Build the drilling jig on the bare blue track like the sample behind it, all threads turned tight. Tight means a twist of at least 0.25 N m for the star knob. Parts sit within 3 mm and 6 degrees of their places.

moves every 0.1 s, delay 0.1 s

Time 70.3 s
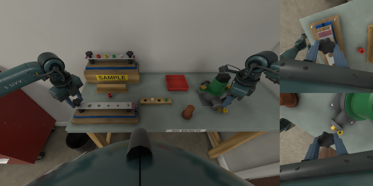C548 R597608333500600500560500580035e628548264 L428609334500600500550500587035e378555277 E500549

R451488502500481500500
R451489502500481501500e485500527
R451491502499482501500e483501528
R451492502500482500500
R451493501500481500500
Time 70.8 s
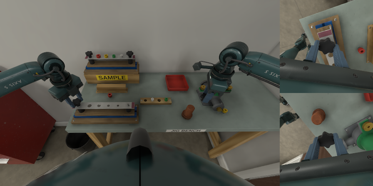C548 R571601334500600500530500595035e621550278 L428609334500600500550500587035e378555277 E500549

R451493502500481501500
R451495502500481501500
R451496502500482500500
R451496502500482500500
R451497501500481501500
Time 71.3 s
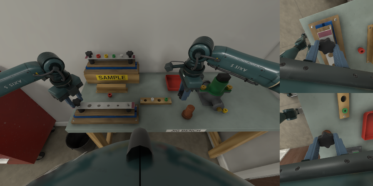C548 R544598335500600500495500600035e607552293 L428609334500600500550500587035e378555277 E500549

R451499501500481501500
R451500502500481500500
R450500502500482500500
R450500501500482501500
R450500501500481501500
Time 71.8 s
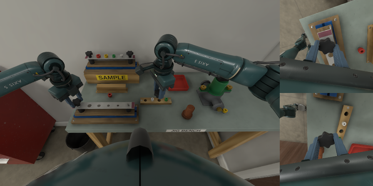C548 R518597336500600500461500592035e586552306 L428609334500600500550500587035e378555277 E500549

R450500502500481500500
R452502502500482500500
R457506501500483501500
R471513501501489501500
R486518500
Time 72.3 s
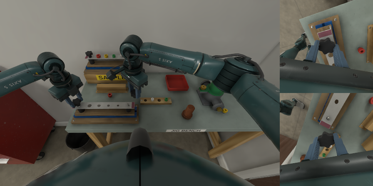C548 R492599337500600499433501574035e563551312 L428609334500600500550500587035e378555277 E500549

R496513500500499500500
R499505500
hold
hold
hold
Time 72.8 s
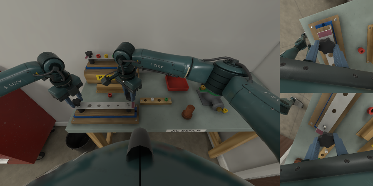C548 R488604337500600500429500571035e559553312 L428609334500600500550500587035e378555277 E500549

R499501498
R497502497
R496502496500500501500
R497502496
R497503496
R497503496501500500500
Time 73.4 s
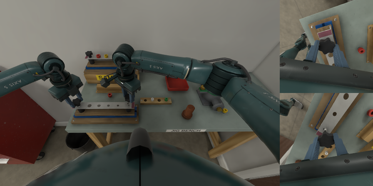C548 R487605336499600500430500571035e559554312 L428609334500600500550500587035e378555277 E500549

R496503496
R497503497
R498504498
R500505499
R500506500
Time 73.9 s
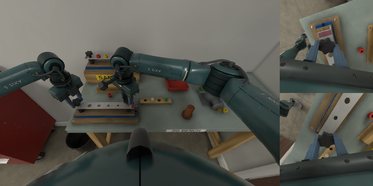C548 R486607334499600501430499571035e558555311 L428609334500600500550500587035e378555277 E500549

R500506500
R500508500
R500500501
hold
hold
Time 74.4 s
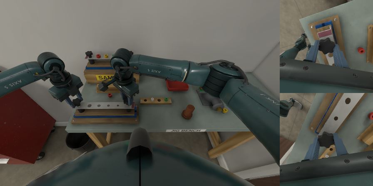C548 R486607334500600501430499571035e558555311 L428609334500600500550501587035e378555277 E500549

hold
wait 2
R502495502
R505491504
R507491506
R507494507
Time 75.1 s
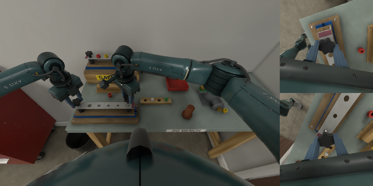C548 R487604335499600501430499571035e559554312 L428609334500600500550500587035e378555277 E500549

R504497505
hold
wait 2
R499502498
R498503497501500499500
R497503497
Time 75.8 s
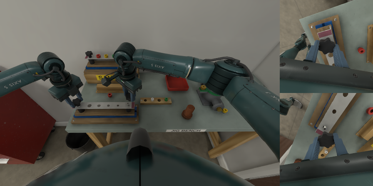C548 R488604336499600501430499571035e560553312 L428609334500600500550500587035e378555277 E500549

R496503497501500499500
R496503497501500499500
R497503497501500499500
R497503497501500499500
R497503497501500499500
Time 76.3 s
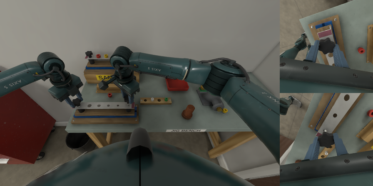C548 R486606335501600503430499571035e558554312 L428609334500600500550500587035e378555277 E500549

R498504498
R500505499
R500506500
R500507500
R500507500
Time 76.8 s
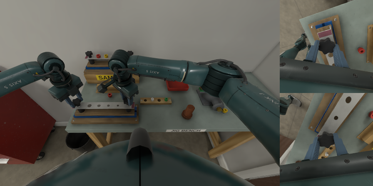C548 R486608334502600504430499571035e557555312 L428609334500600500550500587035e378555277 E500549

R500506500
R499504500
hold
hold
R499503500501520501500 L500500501500525500500
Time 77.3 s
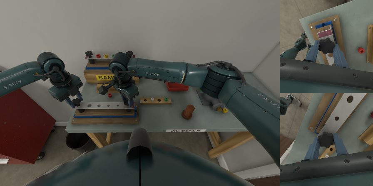C548 R486610334503600503430499571035e557555311 L427609334500600500550500587035e378555277 E500549

R499503500502540501500 L500501501499549500500
R499503500502548502500 L500501501499559500500
R499503500503549502500 L500501501499560500500
R498503500503550502500 L500501501499561500500
R498503500504550502500e500513496 L501501501499561500500
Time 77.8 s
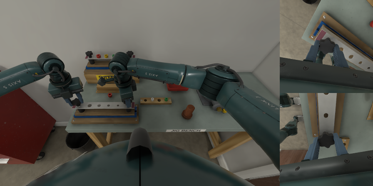C548 R486610334504600502485498599035e556558311 L427609334500600500596500526035e378554277 E500549

R499503500504549502500 L501501501498560500500
R499503500504549502500 L502501501498560500500
R499503500504549502500 L502501501498561500500
R499503500504549502500 L503501501499561500500e501496503
R499503500504549501500 L503501501499561500500
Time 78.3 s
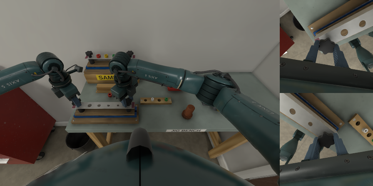C548 R486610334503600502568497573035e556563309 L427609334500600500567500426035e378553277 E500549

R499503500504550501500 L503501500498561500500
R499503500504550501500 L503501500498561500500
R499503500504549501500e499505498 L504501499498561500500
R499503500503549501500 L504501499498561500500
R499503500503549501500e499502499 L503501498498561500500
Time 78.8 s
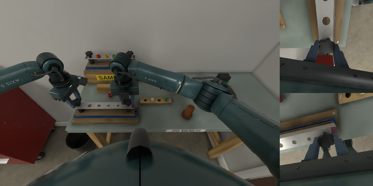C548 R486610334502600503600498492035e555567307 L427609334500600501464501407035e377551277 E500549

R499503500503549501500e499500500 L503501498498561500500
R499503500503550502500 L503501498498561500500
R499503500502550502500e501500500 L502501497498561501500
R499503500502546502500 L502501497498557501500
R499502500502529502500 L501501497498536501500
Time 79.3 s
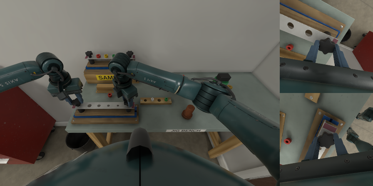C548 R486610334504600503555500417035e554567307 L427609334501600502400501491035e377550277 E500549

R499502500502512501500 L501501497498514502500
hold
hold
R499502500502500501514 L501501497498500501514
hold
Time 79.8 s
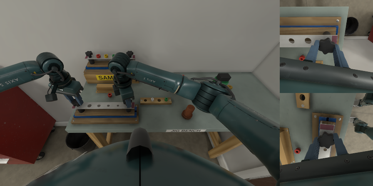C548 R486610334504600502532501405035e554568307 L427609334501600501403501523035e377550277 E500549

hold
L499499500500500501500
R500500500500496500500 L499500501500496501500
R500500500499477500500 L500500500500477501500
R500500501499456499500 L500500500501456500500e500499500
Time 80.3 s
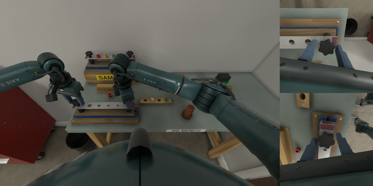C548 R485611334503600504534502406049e554568307 L427610334500600500402500521049e378550278 E500549

R500500501499445498500 L500500500501445500500
R500500500498443498500 L500500500500443500500
R500500499498443498500 L500500500500443500500
R500500500498444498500 L500500500501443500500
R500500500498444498500 L500500500501443501500
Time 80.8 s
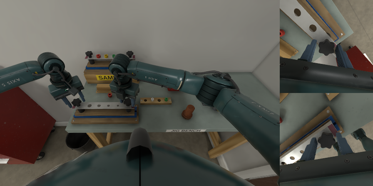C548 R486611334503600504596498472049e556562309 L428610334500600499425500434049e378551278 E500549

R500500500498443498500 L500500500500443501500
R500500500498443499500 L500501500500444500500e500500500
R500500500498443499500 L500500500501444500500
R500500500498443498500 L500500500501443500500
R500500500498443498500 L500500499501443500500
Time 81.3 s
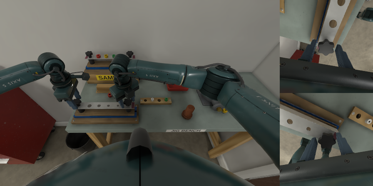C548 R486611334502600504572495569049e557557311 L428610334500600500519500402049e378552277 E500549

R500500500498443498500 L500500500501443500500
R500500500498444498500 L500500500500443501500
R500500500498444498500 L500500501500443501500
R500500500498443498500e499497501 L500500501501443500500
R500500500498443498500 L500500500501443500500e499500499
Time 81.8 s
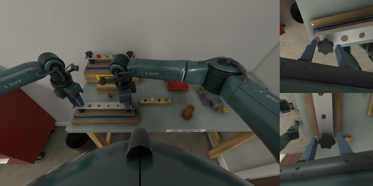C548 R486611334503600504477497597049e557552312 L427610334499600499595500468049e378554277 E500549

R500499500498443498500 L500500499500443500500
R500499500498443498500 L500500500500444500500
R500500500498447498460 L500501500501447501460
R499500500499467499460 L500500500500466501460
R500500500499488500460 L501500500500488500460
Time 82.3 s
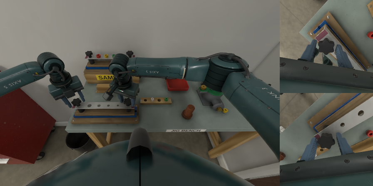C548 R486611334503600504405502530048e557549313 L427610334500600500576500565048e378555277 E500549

R500501500499498500461 L500500500500498500461
hold
hold
R499501501500504501500 L501500500500505500500
R499501501501524501500 L501500500500524499500
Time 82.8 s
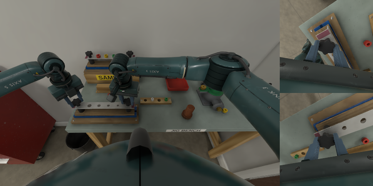C548 R486611334503600504402502520035e557549313 L427609334499600499569501573035e378555277 E500549

R499501501502546502500 L501500500500545499500
R499501501502556503500 L501501500499555499500
R499501501503559503500 L501501500499557499500
R499501501503559503500 L501501500499557499500
R499501500504558503500 L501501500499558499500e500494502
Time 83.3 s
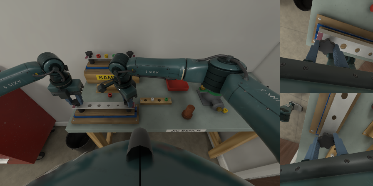C548 R486611334504600502452500588035e556551312 L427609334499600500600501496035e378554277 E500549

R499500500504558502500 L501501500498558499500
R499500500504558502500 L502501500498557500500
R499500500505558502500e502511497 L502501500498557500500
R500500500505558502500 L502501500498558500500
R500500500505558501500 L502501500498558500500
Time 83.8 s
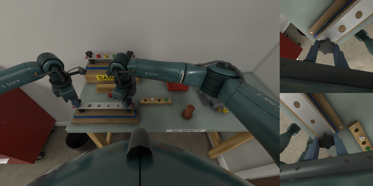C548 R486611334503600502553497585035e556555311 L427610334499600500547501412035e378552277 E500549

R500500500504558501500 L503501500498558499500
R499500499504558501500 L503501499498558499500
R499500499504557501500 L503501499498558500500
R499500499504557501500 L503501499498557500500
R499500499504558501500 L503501499498557500500
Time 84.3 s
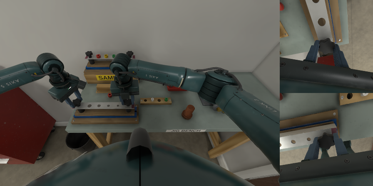C548 R486611334502600502600498494035e556560310 L427610334500600501446501416035e377551277 E500549

R499500499503558501500 L502501498498558500500
R499500499503558501500 L502501498497558501500
R499501499503558502500 L502501498497558501500
R498501499503554502500e497515494 L502501498498554501500
R498500500503534502500 L501501498498534501500e501497503
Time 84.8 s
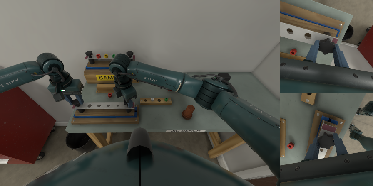C548 R486611334504600502543501410035e555565308 L427610334501600501400501504035e377550277 E500549

R498500500 L501501498498513501500
R498500500502502501500
hold
hold
R498500500502499501514 L501501498499500501514
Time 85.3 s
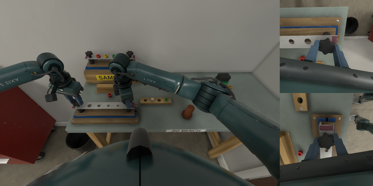C548 R486611334504600502524501403035e554568307 L427610334501600501403500524035e377549277 E500549

hold
hold
hold
R501501500501496500500 L499499500500496500500
R500500500500476500500 L500499500500476500500
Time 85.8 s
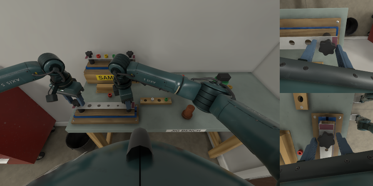C548 R486611334503600504525503403049e554568307 L428610334500600500403500524049e378550278 E500549

R500500500498454499500 L500500500500454500500
R500500500498443498500 L500501500500443501500
R500500500498441498500 L499500500500441501500
R500499500498441498500 L500500500501441500500
R500500500498441498500 L500500500501441500500e499499499
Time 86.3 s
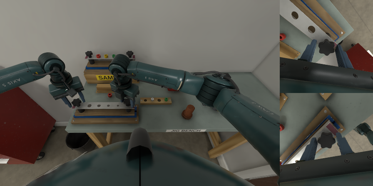C548 R486611334503600504591499458049e556563309 L427610334500600499420499440049e378551278 E500549

R500500500498441498500 L500500500501441500500
R500500500498441498500 L500500500501440500500
R500500501498441498500 L500500500500440500500
R500499500498440498500 L500500500500441500500
R500500500497441498500e501495501 L500501500500441500500
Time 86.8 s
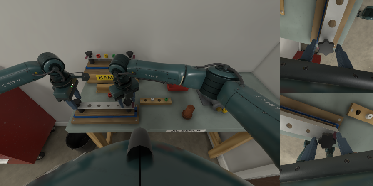C548 R486611334503600504579495560049e556557311 L428610334500600500516500401049e378552277 E500549

R500500500497441498500 L500500500501441501500
R500500500498441498500 L500500500501441501500
R500500500498441499500 L500500500501441500500
R500500500498441499500 L500500500501441500500
R500500500498441498500 L500500500500441500500e500500500
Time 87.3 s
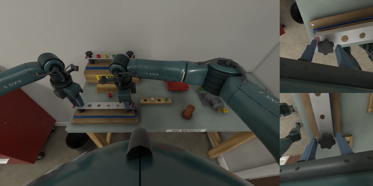C548 R486611334503600504483497599049e557553312 L427610334500600500595500468049e378554277 E500549

R500500500498440498500 L501500500500441500500
R499500500498440498500 L500500500500440501500
R500500500498441498500 L500500500500441501500
R500500500498441498500 L500500500501441500500
R500499500498441498500 L500500500501441500500
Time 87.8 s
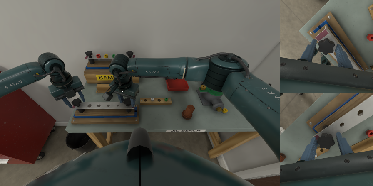C548 R486611334503600504405501530049e557549313 L427610334500600499572501570049e378555277 E500549

R500500500498441498500 L500500500500441501500
R500500500498441498500 L500500501500441501500
R500500500498445498460 L500500500501444500460e500502499
R500500500499465499460 L500500500501465500460
R500500500500487500460 L500500500500487500460
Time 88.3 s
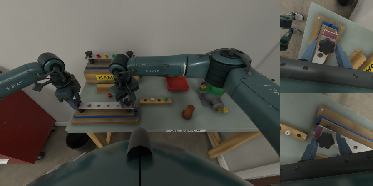C548 R486611334503600504425505434042e556546313 L427610334500600500477500597043e379557276 E500549

R499500500500498500462 L501500500500498500461
hold
hold
R499500499500504500500 L501500499500505500500
R499500499501525501500 L501500499499525500500
